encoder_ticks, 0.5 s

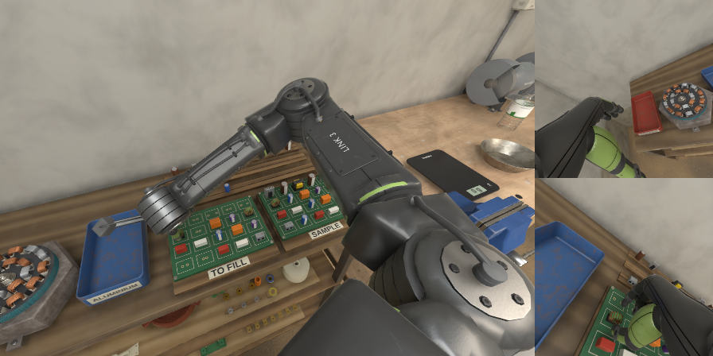R joints 95 29 -114 112 48 -80 114, 492 -111 45, 3 2 -100, 93 -36 2, 19, tips 15 23 124, 15 71 125, 6 43 70, -10 41 61, -22 39 56. L joints -10 119 26 104 105 -63 28, 462 372 329, 0 0 -100, -100 0 0, 96, tips 15 12 123, 21 -106 124, 4 -106 125, -13 -107 122, -28 -104 102. Torso joints 433. Base. Head -42 43. Camera 85 -53 545, 54 -48 -69, -66 -75 0
3131,2381,751,3319,2594,1140,3350,19,15,23,124,15,71,125,6,43,70,-10,41,61,-22,39,56,1937,3398,2347,3234,3238,1333,2370,96,15,12,123,21,-106,124,4,-106,125,-13,-107,122,-28,-104,102,433,0,0,2048,1576,2541

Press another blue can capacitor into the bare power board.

3164,2445,747,3232,2634,1230,3209,18,15,23,124,15,69,125,6,43,74,-10,41,64,-21,39,59,1936,3399,2348,3233,3239,1333,2370,96,15,12,123,21,-106,124,4,-106,125,-13,-107,122,-28,-104,102,433,0,0,2048,1576,2540
